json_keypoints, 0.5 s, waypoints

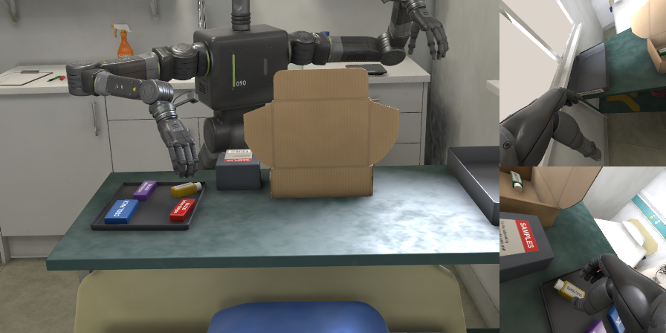R 442 -385 75, 0 0 -100, 99 13 0, 41, tips 15 18 125, 21 75 125, 4 75 126, -13 76 122, -28 78 110. L 421 432 300, 0 0 -100, -100 0 0, 96, tips 15 12 123, 21 -106 124, 4 -106 125, -13 -107 122, -28 -104 102. Base. Camera 2008 -948 628, -85 41 -32, 45 89 -4
{"right": {"points": [441.8, -385.6, 195.1, 411.2, -389.2, 75.1, 472.0, -381.2, 75.0], "thumb": [14.6, 18.5, 124.7], "index": [20.6, 74.5, 125.5], "middle": [3.7, 75.0, 125.6], "ring": [-12.8, 75.5, 122.2], "little": [-27.8, 77.8, 109.5]}, "left": {"points": [421.5, 432.6, 420.1, 363.4, 432.3, 300.1, 479.4, 432.3, 300.0], "thumb": [15.1, 12.0, 123.1], "index": [21.1, -105.7, 124.2], "middle": [4.0, -106.2, 125.3], "ring": [-12.5, -106.9, 121.5], "little": [-28.1, -104.4, 102.2]}, "base": [0.0, 0.0, 0.000]}

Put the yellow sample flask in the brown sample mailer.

{"right": {"points": [442.1, -383.5, 145.5, 410.3, -387.2, 25.5, 473.5, -378.9, 25.4], "thumb": [14.7, 17.8, 124.7], "index": [20.6, 76.5, 125.5], "middle": [3.8, 75.5, 125.6], "ring": [-12.8, 76.5, 121.2], "little": [-27.8, 78.7, 109.5]}, "left": {"points": [421.4, 432.6, 420.1, 363.3, 432.3, 300.2, 479.3, 432.3, 300.1]}, "base": [0.0, 0.1, 0.000]}
